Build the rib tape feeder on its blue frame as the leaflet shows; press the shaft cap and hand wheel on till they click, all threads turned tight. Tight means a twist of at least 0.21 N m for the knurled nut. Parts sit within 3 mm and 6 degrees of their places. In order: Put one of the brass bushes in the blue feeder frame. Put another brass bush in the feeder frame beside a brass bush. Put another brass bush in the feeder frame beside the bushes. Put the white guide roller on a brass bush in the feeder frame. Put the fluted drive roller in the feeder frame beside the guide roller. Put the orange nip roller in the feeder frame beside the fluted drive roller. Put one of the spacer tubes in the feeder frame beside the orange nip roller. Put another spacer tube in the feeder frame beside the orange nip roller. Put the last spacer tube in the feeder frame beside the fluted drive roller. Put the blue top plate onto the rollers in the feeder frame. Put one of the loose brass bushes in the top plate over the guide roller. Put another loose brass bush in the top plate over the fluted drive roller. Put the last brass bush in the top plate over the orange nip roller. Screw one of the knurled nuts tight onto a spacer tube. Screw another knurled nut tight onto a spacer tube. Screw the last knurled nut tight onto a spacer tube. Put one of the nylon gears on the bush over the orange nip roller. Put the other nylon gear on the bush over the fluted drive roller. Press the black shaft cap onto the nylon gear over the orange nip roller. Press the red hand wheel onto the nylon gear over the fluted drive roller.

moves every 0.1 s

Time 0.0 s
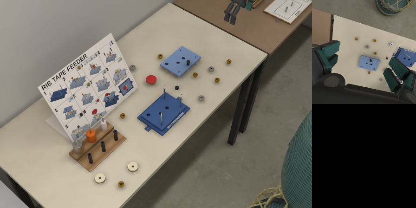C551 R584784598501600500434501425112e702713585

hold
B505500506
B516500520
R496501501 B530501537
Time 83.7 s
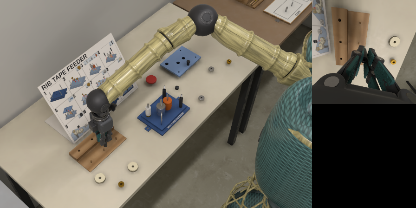C551 R447838478500600501563501423011e539743545

R543483525500500499500e529473536
R544484526e531475535
R544485527e531478534
R543485527e532479533
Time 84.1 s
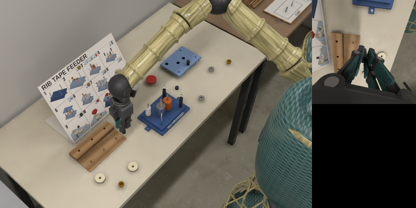C551 R466831489500600501563501423011e553732561

R543486526e534480532
R544487526e536482531
R545487527e537484530
R544488527e538486530
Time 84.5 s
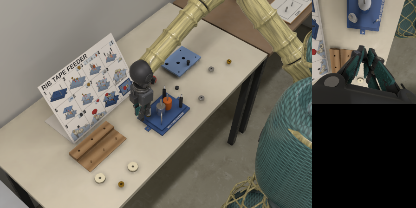C551 R482826499500600501563501423011e569723575

R543490526e537489529
R537496523e532493524
R528504517e522498518
R517509510
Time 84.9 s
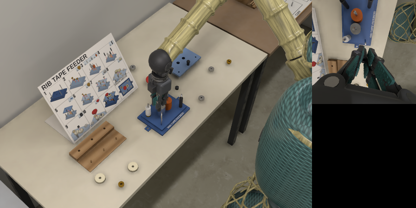C551 R501823511500600500563500423011e582720585

R507510504
R501508501
hold
hold
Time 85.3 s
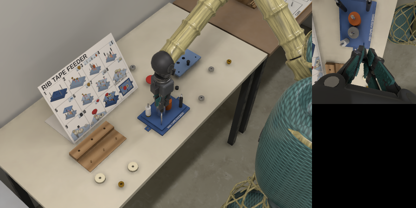C551 R502827512501600501563500423011e583721586

hold
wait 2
R500501500
R500504500
R500506499
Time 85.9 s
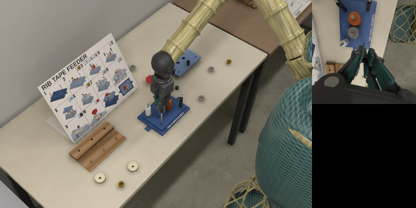C551 R502827512501600501563500423011e582721586

R500506499
R500505500
R500505500
R500505499
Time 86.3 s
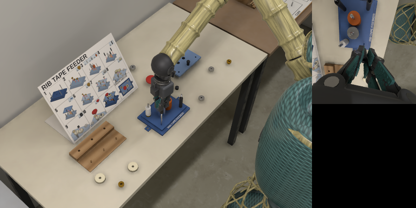C551 R502830512501600501563500423011e581722586

R500504499
hold
hold
hold
hold
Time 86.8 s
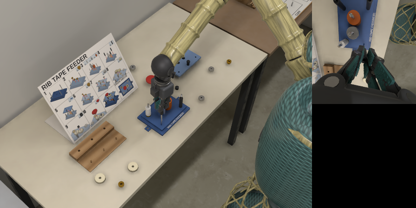C551 R502831512501600501563500423011e581722586

R500511500e496506502
R501523500e491510501
R500534500e486513500
R500538499e484515499
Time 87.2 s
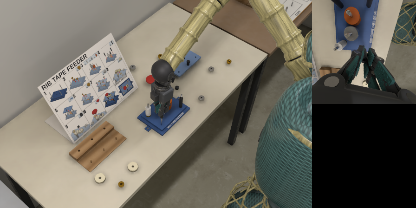C551 R502840512501600501563500423011e577726586

R500533499e486513498
R500522499e491508498
R501512499e495505499
R501507499
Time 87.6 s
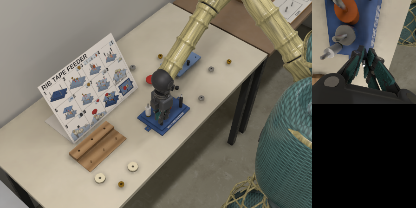C551 R502850512501600501563500422011e573730585

hold
hold
hold
R500499499500500500521
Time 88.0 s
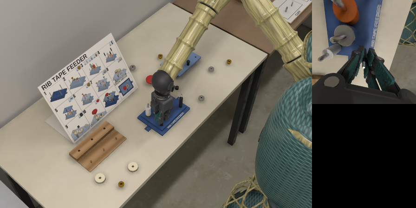C551 R502851512501600501563500422011e572730585

R500498499
hold
R500497500
R500491500
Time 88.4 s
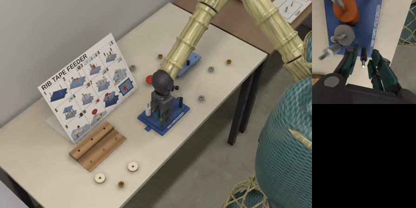C551 R502850512501600501563500422032e572730585

R500483500
R500471500e512489503
R501463503e518487506
R507467520e528489515
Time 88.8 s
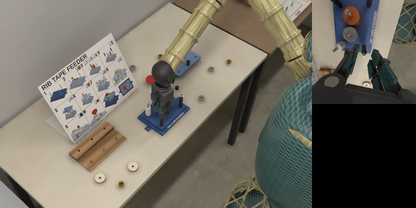C551 R503837513501600501563500423032e578725586

R514476537e536495525
R518488548e539501531
R519497551e539506531
R519502551e539509530
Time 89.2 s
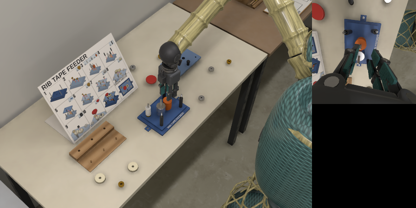C551 R510833534501600500563500423032e594725599

R519503551501500500500e538511528
R519505552e538512526
R519506552e538513525
R519507551e537514523
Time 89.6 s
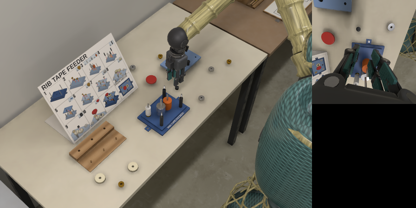C551 R519835556500600500563500423032e612731611

R519508551e536515520
R519509551e536517519
R518510550e535518518
R518511551e534518516
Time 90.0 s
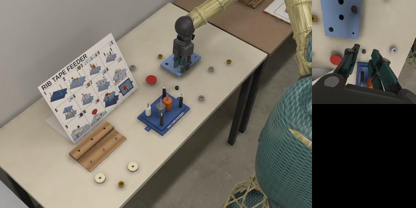C551 R526839579500600500563500423032e628738621

R519512550e533518514
R519513549e530519512
R517514546e527520511
R513515536502500500500e519516508
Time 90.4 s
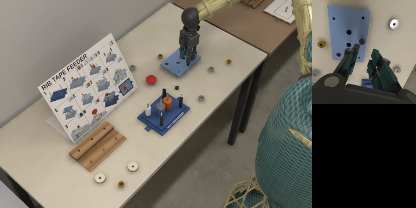C551 R534845599500600500563499423032e643747627

R509516524e511511505
R504514512
R501511504
R500506500
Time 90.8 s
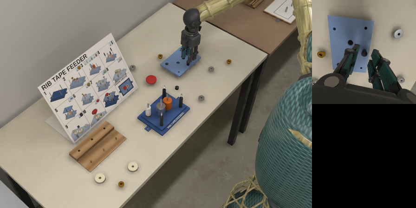C551 R536851604500600501563500423032e645751628

hold
hold
hold
hold
R499507498
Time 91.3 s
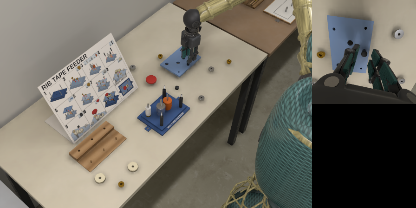C551 R536851604500600501563501423032e645751628

R499515497
R499519498
R500518499
R501514499e496507502
